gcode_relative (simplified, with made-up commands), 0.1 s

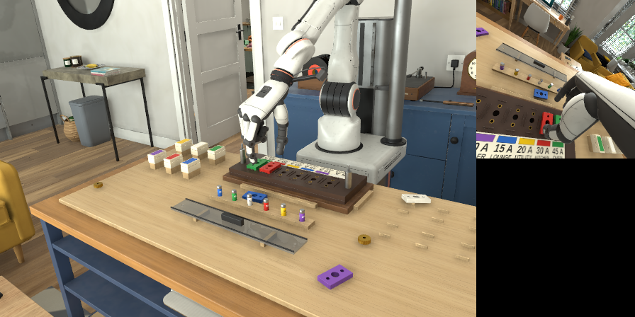R 519 7 948, -1 0 -100, 96 -28 -1, 45, tips 21 21 177, 21 112 178, 9 62 105, -14 57 94, -30 56 85. Base. Camera 1372 619 1358, -71 -60 -37, -62 78 -7

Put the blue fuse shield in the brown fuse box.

G91 G1 X6.1 Y0.5 Z-0.9 A-0.1 B-0.1 C-4.1 S45.0
